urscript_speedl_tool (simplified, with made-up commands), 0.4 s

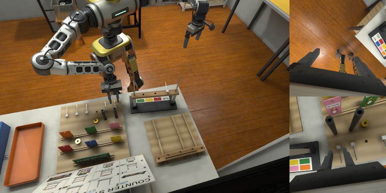R -155 821 528, 9 91 -41, -98 0 -21, 32. L 307 645 854, 0 100 0, -74 0 -67, 110. Base. Camera 898, 2 83 56, 100 -3 0

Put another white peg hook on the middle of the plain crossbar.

right: speedl(in_tool([0.020, 0.125, 0.038, 0.00, 0.00, 0.00]), a=5)
right: rq_move(181)
left: speedl(in_tool([0.000, 0.000, 0.000, 0.00, 0.00, 0.00]), a=5)
left: rq_move(0)
set_base([0.000, 0.000, 0.000])
